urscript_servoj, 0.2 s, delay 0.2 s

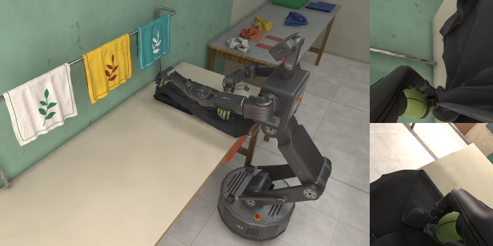R joints 63 21 -76 117 80 -69 -18, 286 64 830, -1 0 -100, -30 95 0, 0, tips 14 38 125, 21 51 126, 2 50 127, -13 47 122, -28 49 109. L joints 80 5 -60 26 79 -45 -63, 767 79 887, 48 12 -87, -43 90 -11, 0, tips 14 -41 124, 22 -54 127, 3 -50 124, -13 -47 121, -28 -49 109. Torso joints 337. Base. Camera -271 1438 1968, 41 -66 -63, -84 -55 3
servoj([1.1005, 0.3747, -1.3281, 2.0434, 1.4028, -1.1981, -0.3182]) # right
rq_move(255) # right
set_thumb([0.014, 0.038, 0.125]) # right
set_index([0.021, 0.051, 0.126]) # right
set_middle([0.002, 0.050, 0.127]) # right
set_ring([-0.013, 0.047, 0.122]) # right
set_little([-0.028, 0.049, 0.109]) # right
servoj([1.3945, 0.0863, -1.0553, 0.4595, 1.3721, -0.7798, -1.0933]) # left
rq_move(255) # left
set_thumb([0.014, -0.041, 0.124]) # left
set_index([0.022, -0.054, 0.127]) # left
set_middle([0.003, -0.050, 0.124]) # left
set_ring([-0.013, -0.047, 0.121]) # left
set_little([-0.028, -0.049, 0.109]) # left
set_torso([0.337])
set_base([0.000, 0.000, 0.0000])

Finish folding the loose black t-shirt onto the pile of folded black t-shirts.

servoj([1.1265, 0.3898, -1.3006, 2.0749, 1.4323, -1.2200, -0.2878]) # right
set_thumb([0.020, 0.078, 0.104]) # right
set_index([0.019, 0.030, 0.116]) # right
set_middle([0.005, 0.036, 0.119]) # right
set_thumb([0.021, -0.078, 0.103]) # left
set_index([0.019, -0.028, 0.115]) # left
set_middle([0.005, -0.041, 0.119]) # left
set_ring([-0.013, -0.047, 0.122]) # left
